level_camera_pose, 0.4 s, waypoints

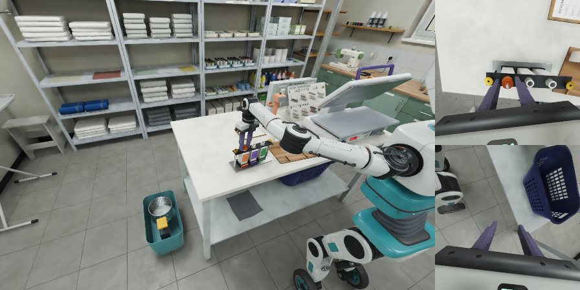R 1112 882 801, -16 93 33, 18 -30 94, 60. L 168 617 792, 0 100 0, 80 0 60, 42. Base. Camera 1610, 2 61 79, 100 -3 0
R778720450484593533518470594060 L542654448500600500580500560042 B500500500

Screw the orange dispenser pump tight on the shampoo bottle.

L542654448500600500511500599042
